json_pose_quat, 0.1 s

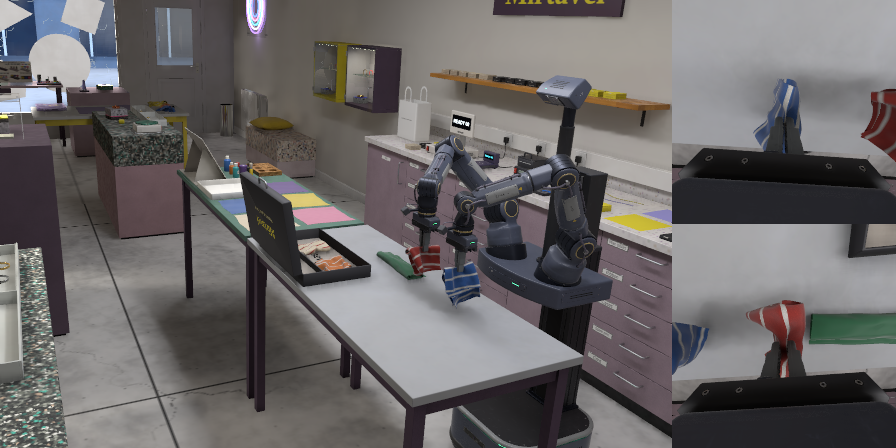R 509 -74 1004, 0 0 -100, 1 -100 0, 10. L 509 140 1004, 0 0 -100, -1 -100 0, 3. Base. Camera 1772 1760 1774, -42 -86 -30, -90 43 4
{"right": {"position": [0.509, -0.074, 1.004], "rotation": [0.002, 1.000, 0.006, -0.001], "gripper": 0.010}, "left": {"position": [0.509, 0.140, 1.004], "rotation": [0.000, 1.000, -0.005, -0.002], "gripper": 0.003}, "base": [0.000, 0.000, 0.000]}

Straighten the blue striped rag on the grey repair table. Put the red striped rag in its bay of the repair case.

{"right": {"position": [0.517, -0.076, 1.012], "rotation": [0.001, 1.000, 0.002, -0.002], "gripper": 0.001}, "left": {"position": [0.517, 0.143, 1.012], "rotation": [0.001, 1.000, 0.001, -0.002], "gripper": 0.000}}
